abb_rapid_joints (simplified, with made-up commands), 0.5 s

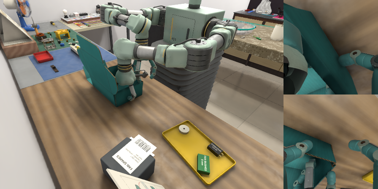R joints 98 12 -90 109 -118 93 157, 423 61 85, 10 20 -97, -5 98 20, 74, tips 0 -45 146, 39 22 146, -39 24 144. L joints 92 21 -96 87 -120 103 126, 534 77 20, 0 1 -100, -3 100 1, 19, tips 0 23 132, 11 -8 132, -13 -8 132. Torso joints 245. Base. Camera 874 622 512, -50 -63 -60, -79 62 1
T_ROB_R: MoveAbsJ [97.7,12.3,-90.5,109.2,-117.7,93.1,157.4], v10, fine, tool0;
T_ROB_R: g_MoveTo 74.3;
T_ROB_R: Set_thumb [0.0,-45.1,146.4];
T_ROB_R: Set_index [38.8,22.2,146.4];
T_ROB_R: Set_middle [-38.9,24.0,144.1];
T_ROB_L: MoveAbsJ [92.3,20.7,-95.9,87.2,-120.0,102.8,126.1], v10, fine, tool0;
T_ROB_L: g_MoveTo 18.6;
T_ROB_L: Set_thumb [0.0,23.4,132.0];
T_ROB_L: Set_index [11.0,-7.5,132.1];
T_ROB_L: Set_middle [-13.1,-7.6,132.5];
Set_torso [244.7];
Set_base [0.0,0.0,0.0];

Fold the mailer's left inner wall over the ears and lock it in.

T_ROB_R: MoveAbsJ [97.6,11.8,-91.0,107.2,-115.7,94.1,155.2], v20, fine, tool0;
T_ROB_R: Set_thumb [0.0,-45.2,146.4];
T_ROB_R: Set_index [39.5,22.7,146.3];
T_ROB_R: Set_middle [-39.8,20.5,149.0];
T_ROB_L: MoveAbsJ [92.0,20.9,-96.0,87.1,-120.0,102.5,125.9], v10, fine, tool0;
T_ROB_L: g_MoveTo 0.0;
T_ROB_L: Set_thumb [0.0,12.9,127.4];
T_ROB_L: Set_index [-0.1,0.0,123.4];
T_ROB_L: Set_middle [-0.9,-0.1,123.3];
Set_base [0.0,-0.1,0.0];
